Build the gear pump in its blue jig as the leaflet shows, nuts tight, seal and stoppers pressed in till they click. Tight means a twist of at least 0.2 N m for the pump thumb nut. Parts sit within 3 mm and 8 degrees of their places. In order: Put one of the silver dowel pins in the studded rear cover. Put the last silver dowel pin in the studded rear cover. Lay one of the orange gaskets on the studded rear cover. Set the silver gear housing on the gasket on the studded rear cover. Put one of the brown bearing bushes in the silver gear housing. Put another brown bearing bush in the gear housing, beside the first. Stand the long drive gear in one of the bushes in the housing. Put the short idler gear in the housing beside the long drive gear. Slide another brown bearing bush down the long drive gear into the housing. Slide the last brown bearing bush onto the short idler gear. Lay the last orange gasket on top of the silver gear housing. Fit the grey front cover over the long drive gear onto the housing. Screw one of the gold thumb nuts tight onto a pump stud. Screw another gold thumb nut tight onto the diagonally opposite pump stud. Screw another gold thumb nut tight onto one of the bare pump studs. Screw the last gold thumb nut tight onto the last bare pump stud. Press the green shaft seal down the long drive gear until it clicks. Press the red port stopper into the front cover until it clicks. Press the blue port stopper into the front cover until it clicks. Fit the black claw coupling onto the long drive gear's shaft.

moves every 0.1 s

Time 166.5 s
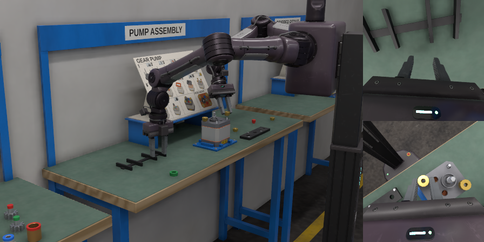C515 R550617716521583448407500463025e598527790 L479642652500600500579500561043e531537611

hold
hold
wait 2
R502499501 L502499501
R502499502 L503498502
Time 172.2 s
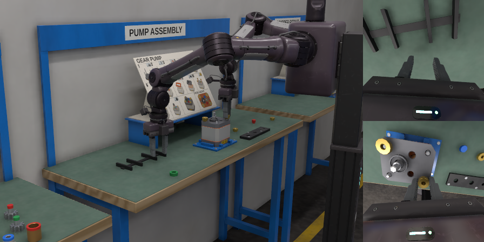C515 R550621717500600500551500586025e588523775 L479642652500600500579500561043e531537611

R502500500500558500500e499502499
R502500500500558500500e499501499
R502500500500558500500e499503500
R502500501500558500500e499502499
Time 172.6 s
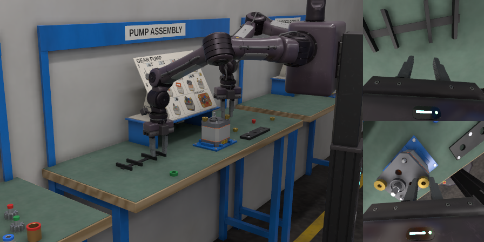C515 R550621717500600500599500515025e588524775 L479642652500600500579500561043e531537611

R502500501500559500500e500502501
R502500501500559500500e499500498
R502500501500559500500e499502499
R502500501500558500500e499501499
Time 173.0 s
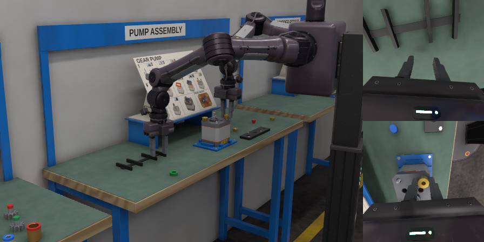C515 R550621717500600500574500433025e588524775 L479642652500600500579500561043e531537611

R502500501500558500500
R502500500500558500500e499505501
R502500501500555500510e499501498
R502500501500534500505
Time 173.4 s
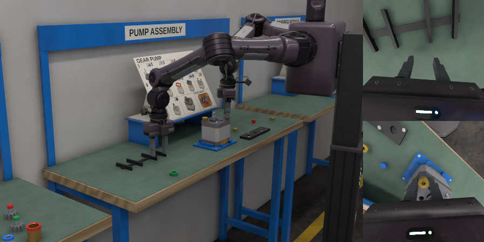C515 R550621717500600500497500400025e588525775 L479642652500600500579500561043e531537611

R502500501500512500500
hold
hold
hold
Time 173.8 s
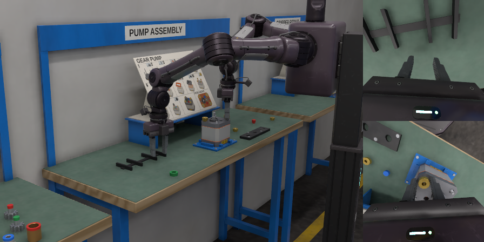C515 R551621718500600500487500401030e588526776 L479642652500600500579500561043e531537611

R501499499500496500500
R501499499500475500500
R501498500500453500500e501486496
R502498501500444501500
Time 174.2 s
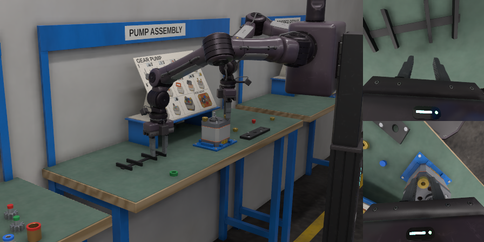C515 R550621717500600500523500403030e588523774 L479642652500600500579500561043e531537611

R502499501500442501500e501483492
R501499501500442500500
R501499500500442500500
R501499500500442500500e501484489
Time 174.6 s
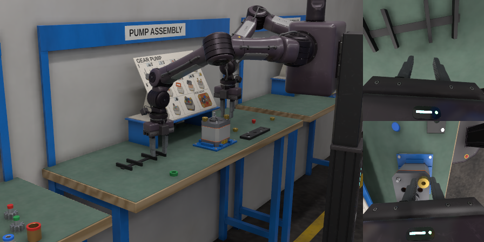C515 R550621717500600500590500456030e589516771 L479642652500600500579500561043e531537611

R502499501500441500500
R502499500500441500500e502483487
R502499500500442500500
R501499501500442500500e503484485
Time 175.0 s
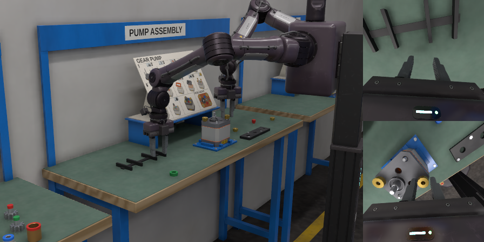C515 R551621717500600500591500542030e590508766 L479642652500600500579500561043e531537611

R501499501499442500500
R502499500500442501500
R502499500500442501500e503485482
R501500501500442500500e501490486
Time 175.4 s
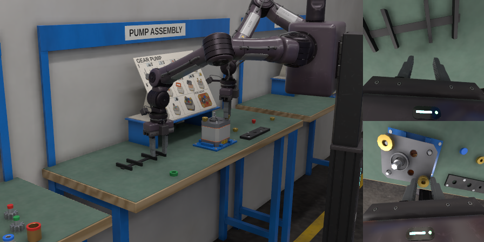C515 R551621717500600500525500597030e592501759 L479642652500600500579500561043e531537611

R501499501500442500500e500497493
R501499501500442500500e499501499
R501499501500442500500e499502500
R501500500499442500500e498503501
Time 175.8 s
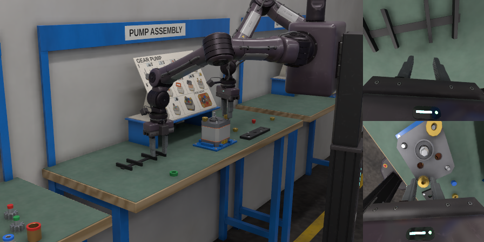C515 R551621717500600501441500581030e592500758 L479642652500600500579500561043e531537611

R502500500499441500500e499501499
R502499500500441500500e499500497
R502499500500442501500e499501499
R501499500500442501500e498503502
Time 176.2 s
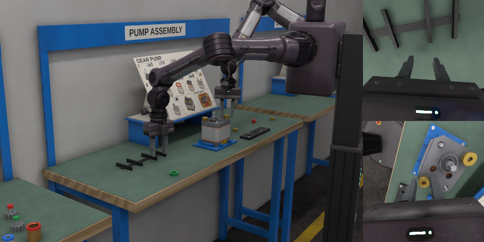C515 R551621717500600500400500505030e592500757 L479642652500600500579500561043e531537611

R501500501500442500500e498502500
R501500501500442500500e499501497
R501499501500445500470
R502499500500466500500
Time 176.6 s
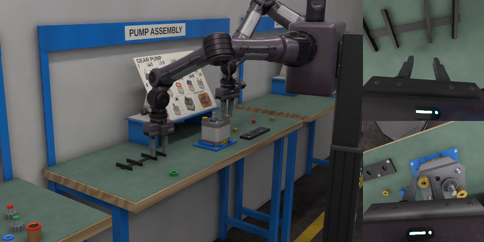C515 R550621717500600500431500428030e592499756 L479642652500600500579500561043e531537611

R502499500500488500500
hold
hold
hold
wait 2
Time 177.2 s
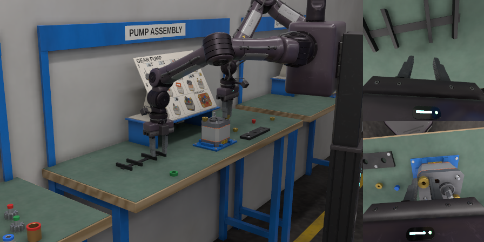C515 R551621717500600500439500421025e592498755 L479642652500600500579500561043e531537611

R502499501500525500500
R502500501500550500500
R502500501500558500500
R502500501500558500500
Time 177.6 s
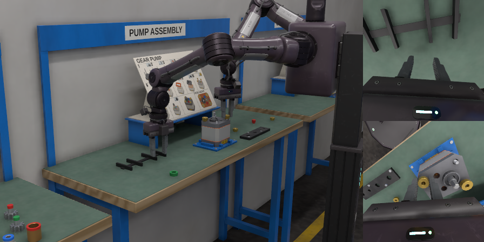C515 R550621717500600500405500468025e591502761 L479642652500600500579500561043e531537611

R502500501500558500500
R502500501500558500500
R502500501500558500500
R502500501500559500500
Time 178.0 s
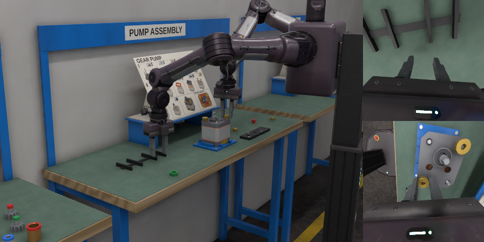C515 R550621717500600500415500552025e589510767 L479642652500600500579500561043e531537611

R502500501500559500500e497516509
R502500501500558500500
R503500501500558500500
R503500501500558500500
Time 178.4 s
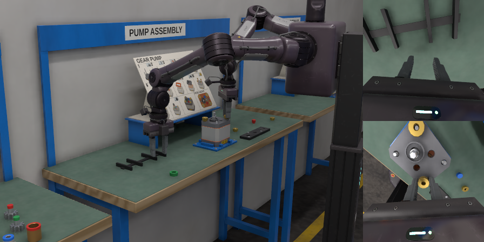C515 R550621717500600500487500599025e589517772 L479642652500600500579500561043e531537611

R503500501500558500500
R503500500500558500500e498515506
R503500500500559500500e498509502
R503500500500559500500e499504501
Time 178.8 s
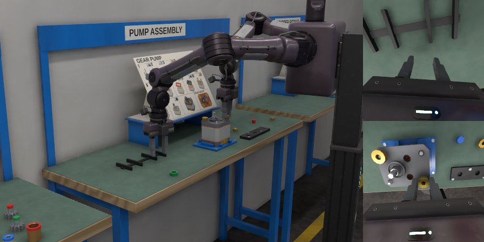C515 R550621717500600500569500573025e588523775 L479642652500600500579500561043e531537611

R502500500500558500500e499502499
R502500500500558500500e499501499
R502500500499558500500e499501498
R502500500500558500500e499501499
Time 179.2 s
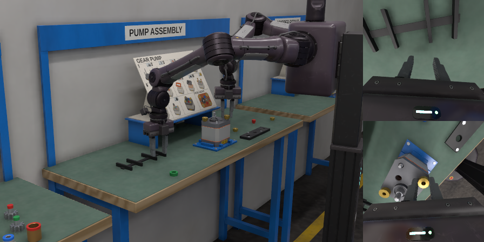C515 R550621717500600500600500493025e588524775 L479642652500600500579500561043e531537611

R502500500500558500500e499499498
R502500500500559501500e499501499
R502500500500559501500e499500498
R502500500500558500500e499502499
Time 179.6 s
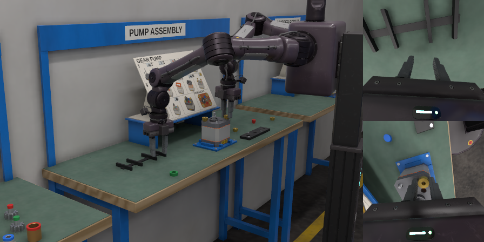C515 R551621717500600500557500418025e588523775 L479642652500600500579500561043e531537611

R502500500500558500500
R501500500499554500510
R501500501499534500505e499508501
hold
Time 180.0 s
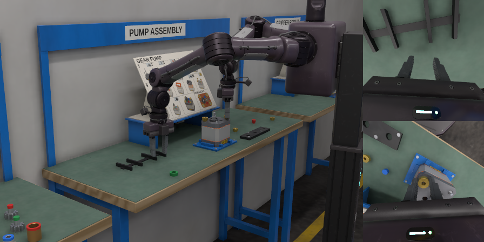C515 R551621717500600500488500401025e588527776 L479642652500600500579500561043e531537611

hold
R501499500500500500500
R502499500
R502499500500496501500
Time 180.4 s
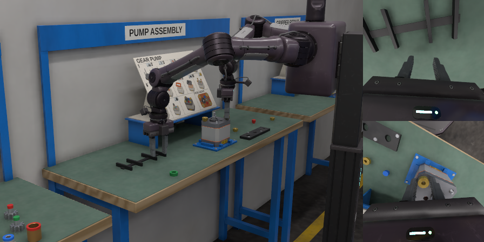C515 R551621717500600500487500401030e588527776 L479642652500600500579500561043e531537611

R502499501500475501500
R502499501500453500500
R501499500500444500500e500485493
R501500500500442500500
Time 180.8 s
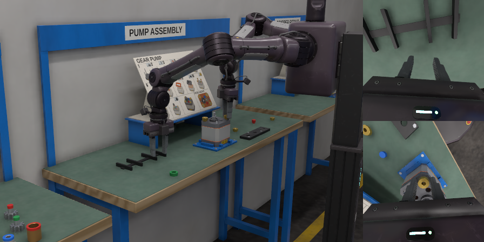C515 R551621717500600500544500410030e588523775 L479642652500600500579500561043e531537611

R501499500500442500500
R501499500500442500500e501484492
R502499501500441500500
R502499501500441501500e501484489
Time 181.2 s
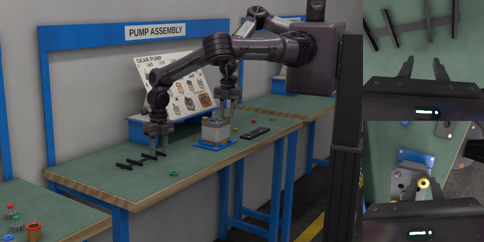C515 R550621717500600500597500477030e589516771 L479642652500600500579500561043e531537611

R502499500500442501500
R501499500500442500500e501484486
R501500500500442500500
R501499501500442500500
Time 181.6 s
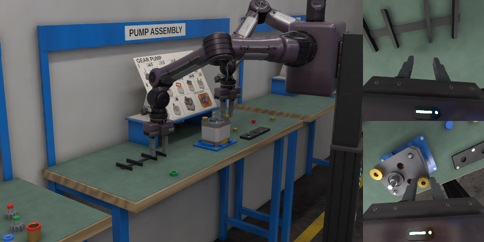C515 R551621717500600500579500561030e590509766 L479642652500600500579500561043e531537611

R502499501500442500500e503484484
R502499501500442501500
R502499500500442501500
R502499500500442500500
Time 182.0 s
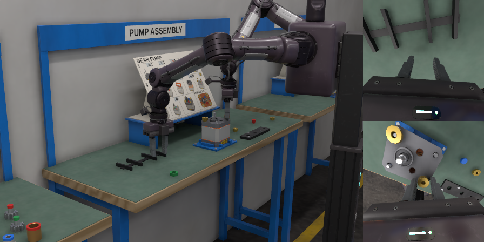C515 R551621717500600500503500600030e591502760 L479642652500600500579500561043e531537611

R501499501500442500500e500495491
R501500501500441500500e499501498
R501500501500442500500e498503501
R501499501500442500500e498504502
